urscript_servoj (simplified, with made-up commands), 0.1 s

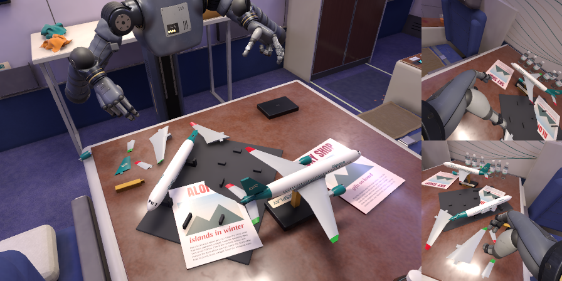R joints -4 43 33 129 65 -91 32, 422 -360 895, 8 43 -90, 98 -19 0, 34, tips 15 22 125, 24 72 126, 6 72 126, -10 40 66, -22 39 60. L joints 53 31 -43 129 23 -101 126, 549 91 995, 52 -62 -58, -67 -72 17, 96, tips 15 12 123, 23 -106 124, 6 -106 125, -10 -40 67, -22 -39 60. Torso joints 588. Base. Camera 1302 -596 1444, -67 40 -62, 56 83 -7
right: servoj([-0.0642, 0.7526, 0.5706, 2.2463, 1.1391, -1.5829, 0.5608])
right: rq_move(164)
right: set_thumb([0.015, 0.022, 0.125])
right: set_index([0.024, 0.072, 0.126])
right: set_middle([0.006, 0.072, 0.126])
right: set_ring([-0.010, 0.040, 0.066])
right: set_little([-0.022, 0.039, 0.060])
left: servoj([0.9217, 0.5339, -0.7418, 2.2561, 0.4016, -1.7711, 2.1931])
left: rq_move(0)
left: set_thumb([0.015, 0.012, 0.123])
left: set_index([0.023, -0.106, 0.124])
left: set_middle([0.006, -0.106, 0.125])
left: set_ring([-0.010, -0.040, 0.067])
left: set_little([-0.022, -0.039, 0.060])
set_torso([0.588])
set_base([0.000, 0.000, 0.0000])

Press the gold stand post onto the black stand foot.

right: servoj([-0.0655, 0.7516, 0.5723, 2.2473, 1.1389, -1.5826, 0.5605])
right: rq_move(163)
left: servoj([0.9221, 0.5330, -0.7424, 2.2565, 0.4007, -1.7723, 2.1937])
left: set_middle([0.005, -0.106, 0.125])
left: set_little([-0.021, -0.039, 0.060])
set_base([0.000, 0.000, 0.1189])
